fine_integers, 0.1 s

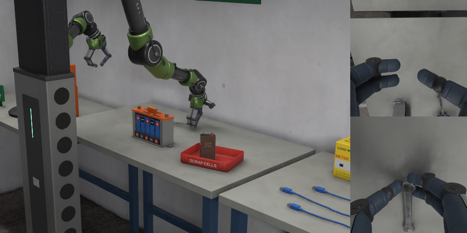R 561 -115 23, -5 17 -98, -94 -33 0, 7, tips 0 -16 145, 12 7 143, -12 11 144. L 362 340 251, 0 0 -100, 99 -10 0, 22, tips 0 20 130, 12 -19 131, -12 -19 131. Base. Camera -1059 -1731 708, 66 70 -27, 73 -68 0
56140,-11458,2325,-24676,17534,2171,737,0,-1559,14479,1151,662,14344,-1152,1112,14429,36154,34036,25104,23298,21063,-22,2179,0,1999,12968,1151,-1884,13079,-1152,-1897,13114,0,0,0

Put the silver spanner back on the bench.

56075,-11453,1704,-24655,17552,2130,0,0,441,13679,1152,-638,13694,-1152,-787,13380,36111,34042,25115,23302,21066,-31,2189,0,2032,12960,1151,-1873,13086,-1152,-1906,13106,-6,-3,-1
